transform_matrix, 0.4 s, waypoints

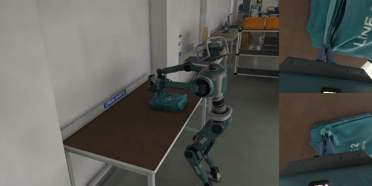R 584 -154 914, -8 0 -100, -99 -11 8, 7. L 562 55 912, -8 0 -100, -99 -11 8, 7. Base. Camera -443 1996 1829, 48 -80 -37, -86 -50 -5
right matrix: 0.105 -0.991 -0.080 0.584 -0.994 -0.105 -0.004 -0.154 -0.004 0.080 -0.997 0.914; gripper: 0.007
left matrix: 0.112 -0.990 -0.080 0.562 -0.994 -0.112 -0.005 0.055 -0.004 0.080 -0.997 0.912; gripper: 0.007
base: 0.000 0.000 0.000

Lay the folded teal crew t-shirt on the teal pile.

right matrix: 0.105 -0.991 -0.087 0.587 -0.994 -0.105 -0.010 -0.153 0.001 0.088 -0.996 0.901; gripper: 0.005
left matrix: 0.110 -0.991 -0.081 0.565 -0.994 -0.110 -0.005 0.055 -0.004 0.081 -0.997 0.901; gripper: 0.005
